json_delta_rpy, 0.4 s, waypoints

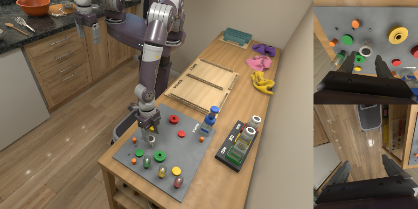R 326 -127 1196, 0 0 -100, 0 100 0, 94. L 480 366 951, 5 27 -96, -99 17 0, 58. Base. Camera 940 590 1641, -65 -31 -69, -52 85 10

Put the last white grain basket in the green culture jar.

{"left": {"position": {"x": 1.3, "y": 0.3, "z": -21.5}}, "base": {"forward": 0.0, "left": -0.1, "turn_left": 0.0}}
